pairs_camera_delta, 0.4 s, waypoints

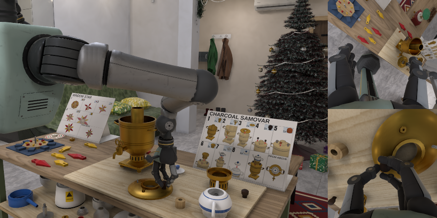R 6 285 1093, -1 98 17, -74 -12 66, 20, tips 0 -13 144, 23 0 141, 0 25 147, -23 -1 141. L -560 -236 1237, 28 83 48, 96 -28 -6, 126, tips 0 76 145, 23 -74 147, 0 -74 147, -23 -74 147. Base. Camera 536, 1 -98 -19

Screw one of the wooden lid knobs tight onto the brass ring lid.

R: position x=-6 y=+4 z=-2 rotation rx=-0.3 ry=+40.9 rz=+6.6 grip=-15 thumb thumb_x=+0 thumb_y=+22 thumb_z=-12 index index_x=+0 index_y=+1 index_z=+0 middle middle_x=+0 middle_y=-27 middle_z=-9 ring ring_x=+0 ring_y=+0 ring_z=+0 | L: position x=+0 y=+0 z=+0 | base forward=+0 left=+0 turn_left=+0.0
